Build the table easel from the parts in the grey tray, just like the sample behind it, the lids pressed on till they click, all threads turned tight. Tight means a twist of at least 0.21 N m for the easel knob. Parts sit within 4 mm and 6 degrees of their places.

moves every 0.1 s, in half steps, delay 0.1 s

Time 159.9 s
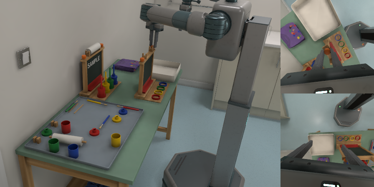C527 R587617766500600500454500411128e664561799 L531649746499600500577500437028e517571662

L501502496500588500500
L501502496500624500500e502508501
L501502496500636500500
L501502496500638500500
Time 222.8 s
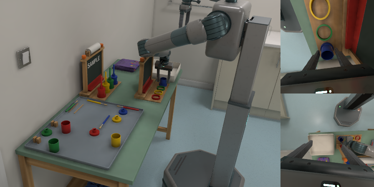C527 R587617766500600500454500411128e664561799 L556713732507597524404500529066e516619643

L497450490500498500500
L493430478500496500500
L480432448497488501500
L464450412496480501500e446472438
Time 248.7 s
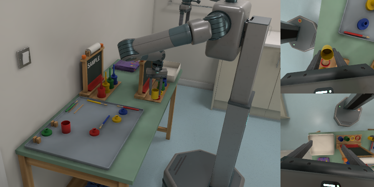C527 R587617766500600501454500411128e665561799 L536699655500600499400500496049e492604588

L540496659502538501500
L533498655502536501500
L526510628503530499500
L520522597503522499500
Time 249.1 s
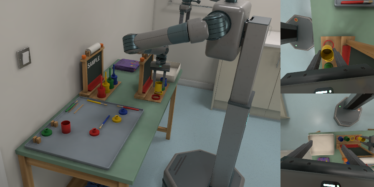C527 R587617766500600500454500411128e665561799 L543699682500600499402500519049e496604617

L512536553
L506542524502506501500
L501534503
L501522498
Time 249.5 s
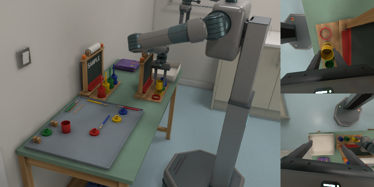C527 R587617766500600500454500411128e664561799 L545704695500600499404500528049e502608628

L499510497
L501504498e502496507
Le502494507
L501498498
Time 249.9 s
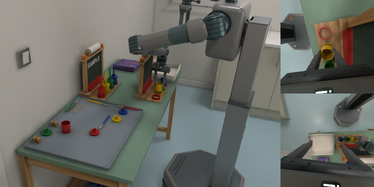C527 R587617766500600500454500411128e665561799 L545707695500600500404500529049e503610628

hold
hold
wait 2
L501498496
L500498494
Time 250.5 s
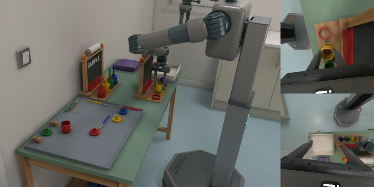C527 R587617766500600500454500411128e665561799 L545707696500600500404500529049e503609629

hold
hold
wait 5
L500504500
L502510501498502499500
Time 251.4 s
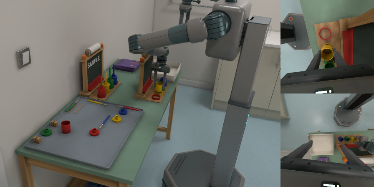C527 R587617766500600500454500411128e665561799 L545707695500600500404500529049e503609628

L502516501
L503516499
L499518497
L501518498
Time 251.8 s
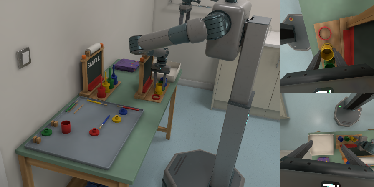C527 R587617766500600500454500411128e665561799 L545710695500600499404501529049e504610629

L501518498
L501516498
L501512498
hold
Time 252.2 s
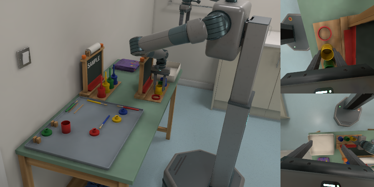C527 R587617766500600500454500411128e665561799 L545713695500600499404501529049e504612629

hold
L501502498500500500517
hold
hold
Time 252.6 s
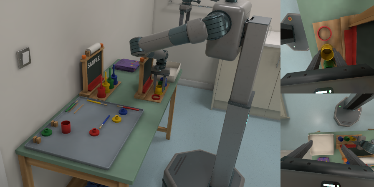C527 R587617766500600500454500411128e665561799 L545714695500600499404500529051e505613629

hold
L501494496
L501480496
L499462496
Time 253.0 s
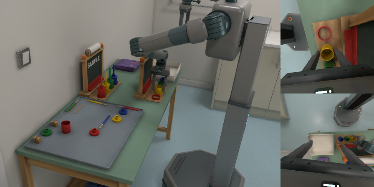C527 R587617766500600500454500411128e665561799 L545714695500600499404500529066e505613629

L497438486499496502500
L495424468499490502500
L487430429500478506500
L479446394499466508500e456470422
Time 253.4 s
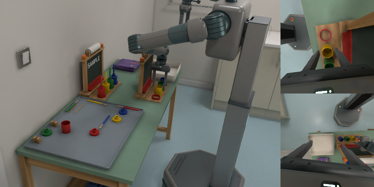C527 R587617766500600500454500411128e665561799 L544704693499600499404499526066e502608627

L470464361498456510500e455480394
L462472346500452511500e458484376
L449476341500448513500
L434480346502446513500
